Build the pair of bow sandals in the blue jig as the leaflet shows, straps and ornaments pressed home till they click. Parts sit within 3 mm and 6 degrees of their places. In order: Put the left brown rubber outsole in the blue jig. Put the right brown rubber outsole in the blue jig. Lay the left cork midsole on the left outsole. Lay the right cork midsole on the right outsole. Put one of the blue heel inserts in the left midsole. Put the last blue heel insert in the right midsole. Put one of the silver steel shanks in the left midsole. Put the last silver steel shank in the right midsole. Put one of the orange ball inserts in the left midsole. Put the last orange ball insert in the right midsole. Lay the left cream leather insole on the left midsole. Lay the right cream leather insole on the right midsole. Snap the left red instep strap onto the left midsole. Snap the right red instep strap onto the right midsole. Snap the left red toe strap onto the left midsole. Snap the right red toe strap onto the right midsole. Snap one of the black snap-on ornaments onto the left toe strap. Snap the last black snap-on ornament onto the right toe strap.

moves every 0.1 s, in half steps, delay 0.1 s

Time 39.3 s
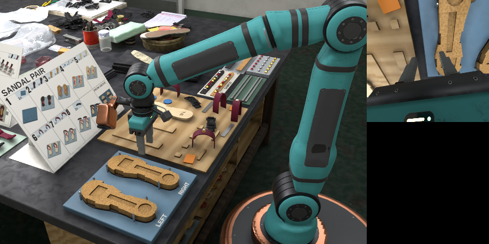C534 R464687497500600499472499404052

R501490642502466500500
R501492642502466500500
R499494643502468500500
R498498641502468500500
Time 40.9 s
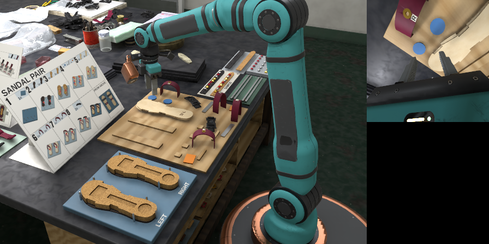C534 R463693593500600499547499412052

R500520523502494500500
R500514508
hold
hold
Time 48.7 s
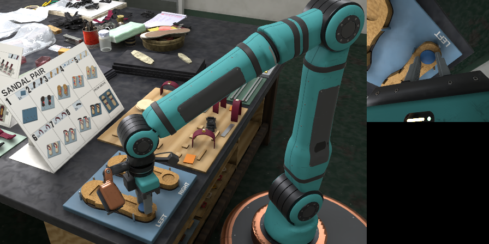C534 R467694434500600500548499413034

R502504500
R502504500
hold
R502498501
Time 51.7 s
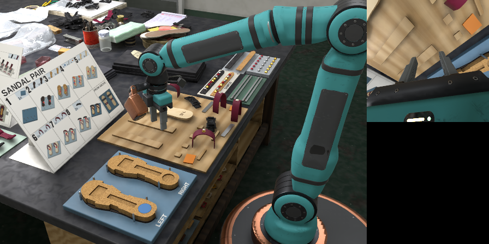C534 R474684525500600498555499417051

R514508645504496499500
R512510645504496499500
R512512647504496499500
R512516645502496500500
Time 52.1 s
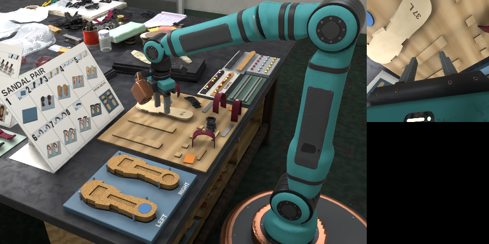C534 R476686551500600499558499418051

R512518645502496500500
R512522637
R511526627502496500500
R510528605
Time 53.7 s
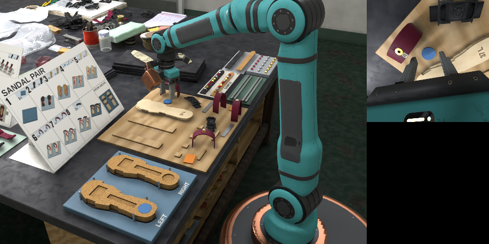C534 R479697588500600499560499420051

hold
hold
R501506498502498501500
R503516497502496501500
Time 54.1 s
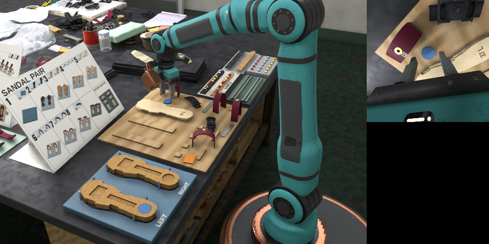C534 R479697588500600500560500420051

R503522495
R501522498
R500516498
R501512498
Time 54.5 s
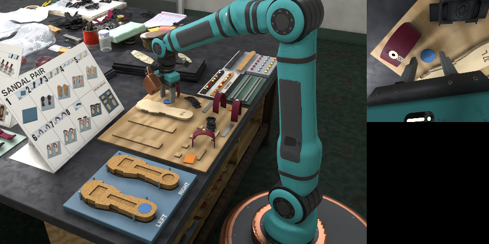C534 R479701588500600500561500421051

hold
R501502498500500500495
hold
hold
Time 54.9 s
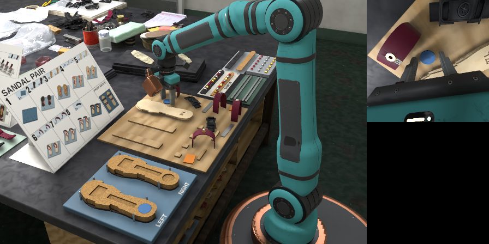C534 R479703587500600500561500421046

R500496500502500500495
hold
R501496498500500500495
R501498498
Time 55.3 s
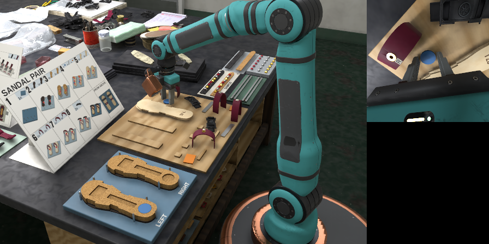C534 R479702588500600501561501421036

R501498498500500500495
hold
hold
R501496498
R501484498500500500495
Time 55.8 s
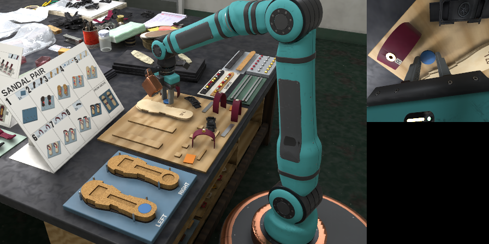C534 R479702588500600500561500421035

R501470496
R500454477
R502446452500502500500
R503446415
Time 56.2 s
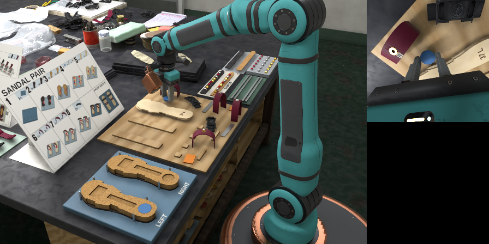C534 R479696584500600500561500421035

R504452386500504500500
R506464367500504500500
R506472360500506500500
R506478358498506500500
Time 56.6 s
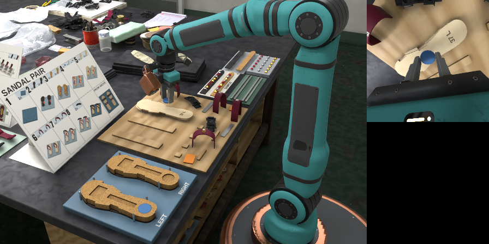C534 R480689562500600501559501419035

R503482357498506500500
R505486356
R505488356498504500500
R507490356498506500500
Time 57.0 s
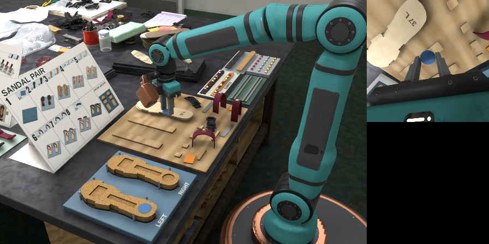C534 R480686536500600502556501417035

R505492356
R505496356498506500500
R505498356
R505502356496506501500
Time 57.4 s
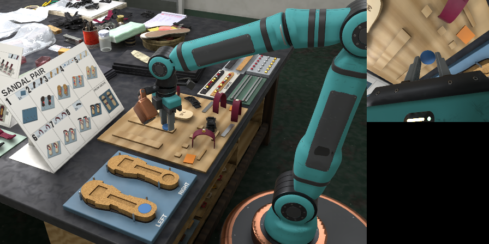C534 R481685510501600502553501415035

R505504356
R505508356496506501500
R506512358
R506516369498506500500
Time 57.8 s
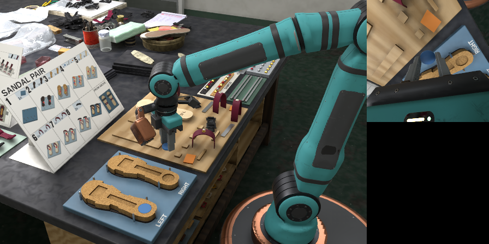C534 R482687484500600502551501414035

R504518384
R504522410
R502524435496502501500
R502522460
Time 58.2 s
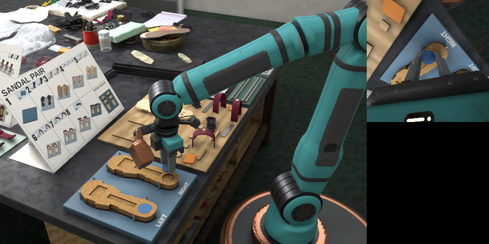C534 R482691467500600501549501413035

R501518479498502500500
hold
hold
hold
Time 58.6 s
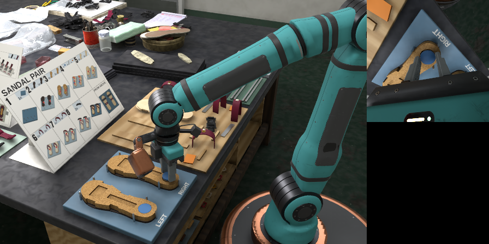C534 R482693464500600500548500412035

R502498500
hold
hold
R502500501
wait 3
R500502500
R500506500
hold
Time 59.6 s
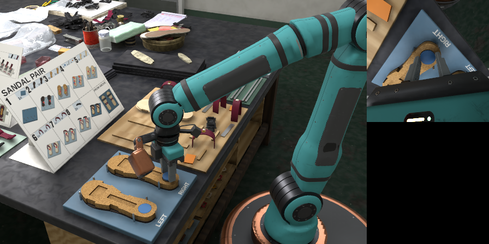C534 R482694464500600500548500412035

hold
R502500500
R502502500
hold
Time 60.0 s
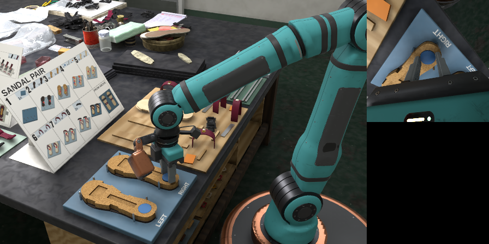C534 R482695464500600500548500412035

R502502500
hold
hold
hold
R502498501500500500510
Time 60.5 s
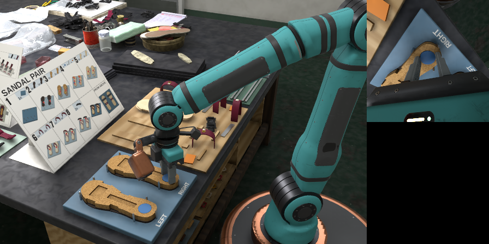C534 R482695464500600500548500412035

R502498501500500500508
hold
hold
R500496500
R500484500
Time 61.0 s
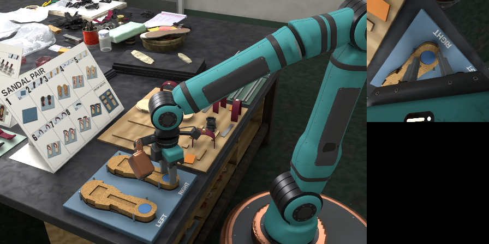C534 R482695464500600500548500412043

R502470501500500500495
R511452512500496500500
R523440527500494500495
R543438557500488500500
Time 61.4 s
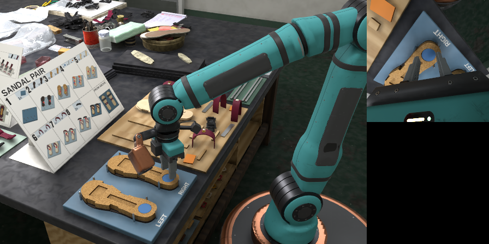C534 R483688466500600500550500413033

R562446581500484500500
R575458601500480500500
R581470608502478500500
R583482609502476500500
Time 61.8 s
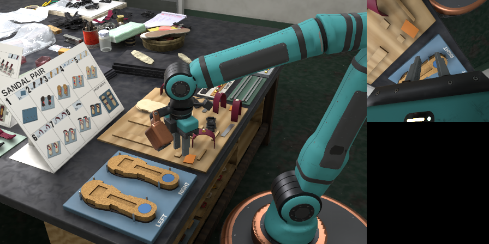C534 R496680483500600500559500420033

R583492609502476500500
R581500608501478498500
R578504604501478498500
R575508601502480500500
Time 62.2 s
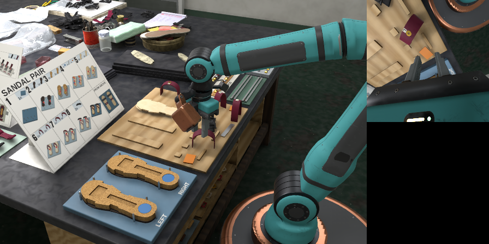C534 R510679502500600499571499429033

R574514597504480499500
R574520597504480499500
R572528595503480497500
R569536592501480498500
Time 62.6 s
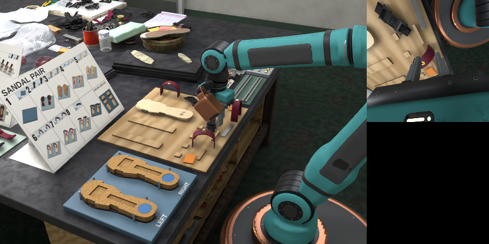C534 R523683520499600499579500439033

R562544583501482498500
R553550569502486500500
R537550550504490499500
R522542531
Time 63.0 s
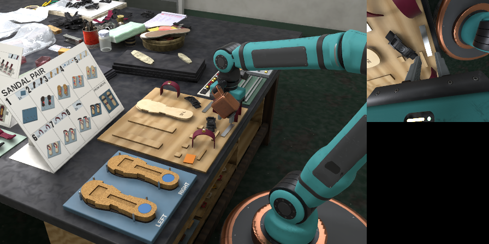C534 R533691533499600499585500447033

R512532515
R506522507
hold
hold
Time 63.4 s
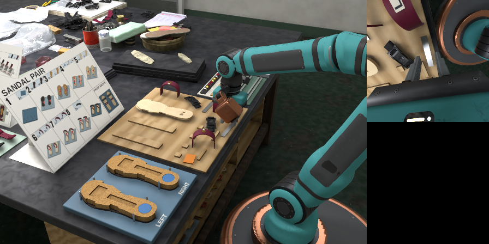C534 R534696535500600500585500448033

hold
R500510498
R500520498
R500528498498498500500
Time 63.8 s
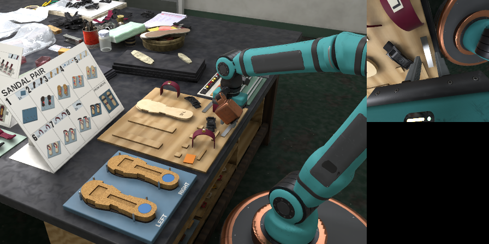C534 R534698534500600500585500448033

R502526500
R502520500
R502512500
R500506500
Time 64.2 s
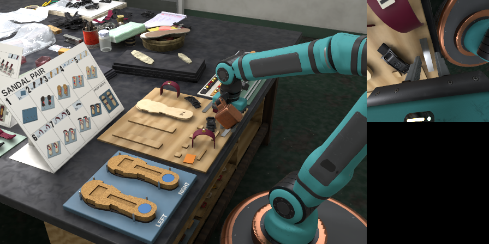C534 R534702534500600499586500448033

R500502500500500500495
hold
hold
R502498500500500500495
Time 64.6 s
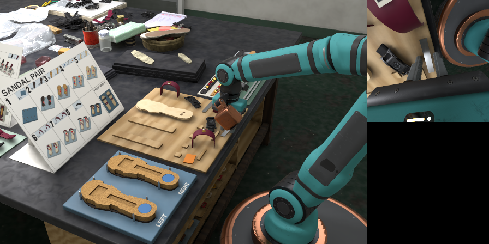C534 R534703534500600499586500448028

hold
R502498500500500500495
hold
R500498500502500500495
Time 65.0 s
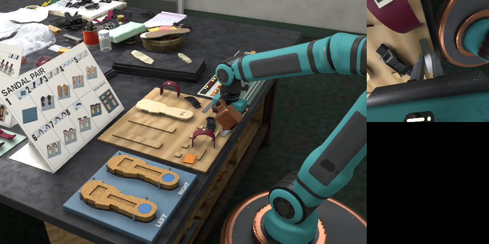C534 R534703534500600499586500448018

hold
R500498500500500500495
hold
hold
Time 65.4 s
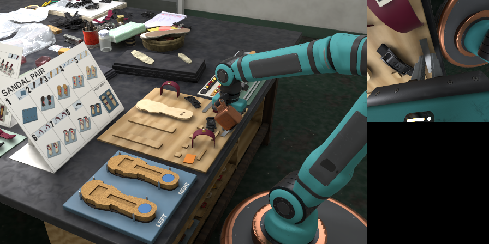C534 R534703535500600500586500448014

R502496500
R502484500
R502470500
R502446500
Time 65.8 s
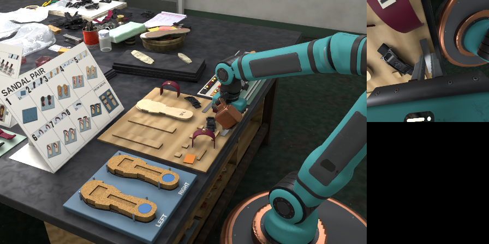C534 R534700535500600500586500448014

R499428494500502500500
R479418474500512500500
R456422447500524500500
R434442426500534500500
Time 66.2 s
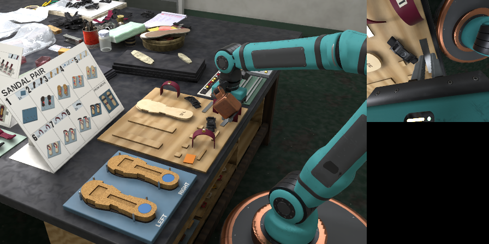C534 R531687531501600500582500442014

R425462416498538500500
R420480411499540502500
R419486409499542502500
R418490405499542502500
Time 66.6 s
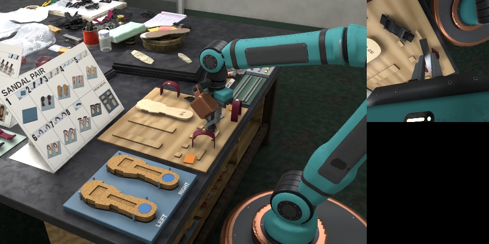C534 R516682515501600501565500424014

R415492402499544502500
R411496399499546502500
R410498395496546501500
R407500393496548501500
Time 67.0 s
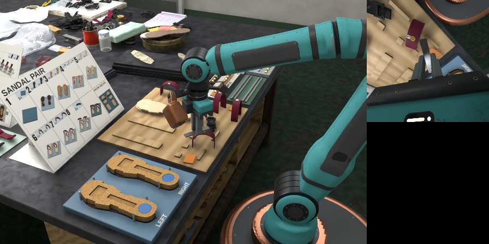C534 R501681497501600501541501409014

R407502392499548502500
R407504392499548502500
R407506392499548502500
R407508393498548500500
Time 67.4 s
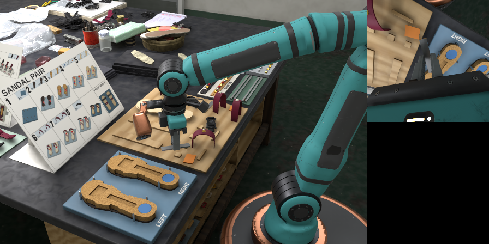C534 R483681478501600501512501401014

R407512393498548500500
R407516393498548500500
R407518393499548502500
R410522397499548502500
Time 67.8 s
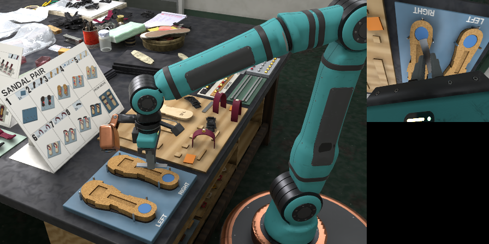C534 R466684459501600500482501402014

R421526407499542502500
R433530422498536500500
R450530442498526500500
R466528463498518500500
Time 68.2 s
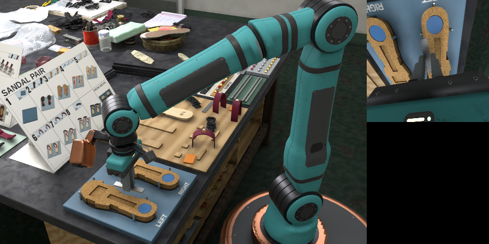C534 R453689444501600500459500409014

R484524479500510500500
R494518491500506502500
hold
hold
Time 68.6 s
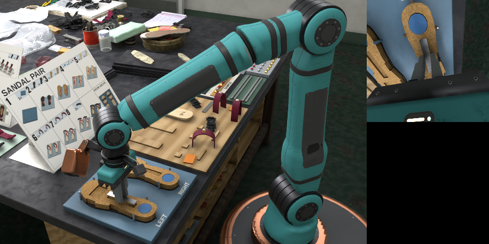C534 R451693441500600500455500411014

R502498500
hold
hold
R500502502
R499506504
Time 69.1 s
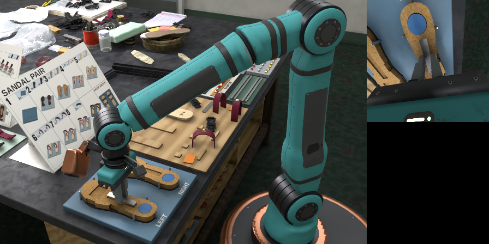C534 R451693441500600500455500411014

R499508504
R500506502
R502504501500502500500
hold
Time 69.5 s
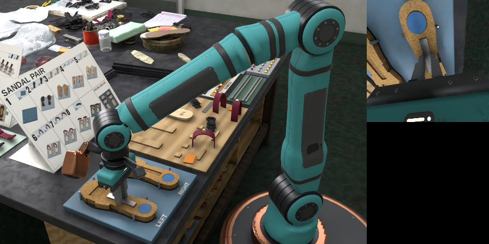C534 R450695442500600500455500411014

R502502501
hold
hold
R502490500
